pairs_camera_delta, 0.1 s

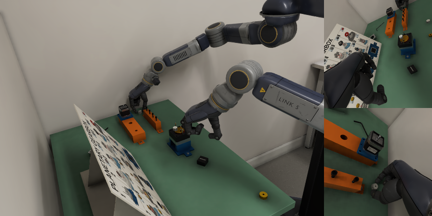R -109 10 1251, 9 88 47, -98 17 -12, 10, tips 15 29 125, 15 64 126, 6 44 74, -10 40 66, -22 39 60. L 113 84 745, 9 88 47, 87 16 -46, 27, tips 16 -18 107, 16 -76 108, 6 -44 74, -10 -40 66, -22 -39 60. Base. Camera 607, -9 -88 -47

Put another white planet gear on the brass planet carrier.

R: position x=+0 y=+0 z=+0 grip=-8 thumb thumb_x=+0 thumb_y=+5 thumb_z=+0 index index_x=+1 index_y=-8 index_z=+0 middle middle_x=+0 middle_y=+0 middle_z=+0 little little_x=+0 little_y=+0 little_z=+0 | L: grip=+1 thumb thumb_x=+0 thumb_y=+0 thumb_z=+0 middle middle_x=+0 middle_y=+0 middle_z=+0 ring ring_x=+0 ring_y=+0 ring_z=+0 little little_x=+0 little_y=+0 little_z=+0 | base forward=+0 left=+0 turn_left=+0.0
